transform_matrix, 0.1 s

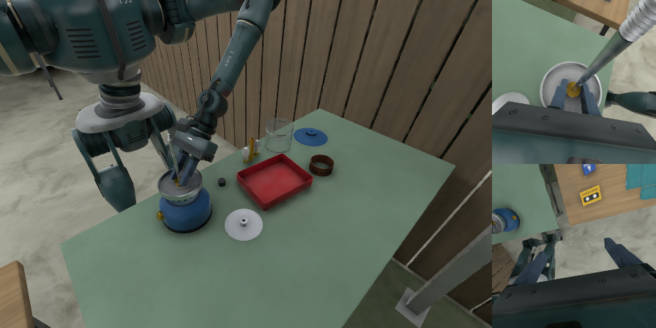R 322 -446 454, 0 0 -100, 0 -100 0, 110. L 407 -16 142, 11 -66 -74, -98 -18 1, 25. Base. Camera 857 -179 570, -58 50 -65, 65 76 0
right matrix: 1.000 0.000 0.001 0.322 0.000 -1.000 -0.001 -0.446 0.001 0.001 -1.000 0.454; gripper: 0.110
left matrix: 0.140 -0.984 0.110 0.407 -0.727 -0.177 -0.663 -0.016 0.672 0.013 -0.740 0.142; gripper: 0.025
base: 0.000 0.000 0.000

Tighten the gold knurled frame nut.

right matrix: 1.000 0.000 0.000 0.323 0.000 -1.000 0.000 -0.446 0.000 0.000 -1.000 0.453
left matrix: -0.174 -0.971 -0.163 0.408 -0.721 0.238 -0.651 -0.016 0.671 0.004 -0.742 0.142; gripper: 0.019
